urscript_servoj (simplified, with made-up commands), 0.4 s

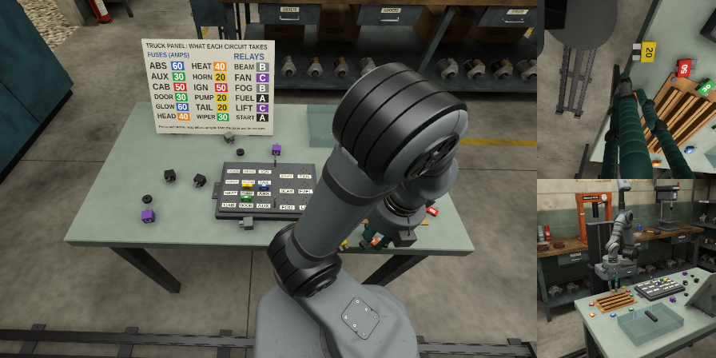R joints -46 106 6 139 -11 40 135, 281 -84 14, 0 -1 -100, 42 91 -1, 35. Torso joints 621. Base. Head 2 54. Camera 13 171 646, 59 2 -81, 3 -100 0
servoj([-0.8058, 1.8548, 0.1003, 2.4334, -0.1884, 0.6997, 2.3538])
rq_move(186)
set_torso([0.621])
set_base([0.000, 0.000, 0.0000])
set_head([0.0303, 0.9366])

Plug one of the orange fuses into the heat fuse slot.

servoj([-0.8501, 1.7377, -0.0023, 2.3838, -0.3221, 0.9272, 2.4235])
rq_move(191)
set_head([0.0281, 0.9365])
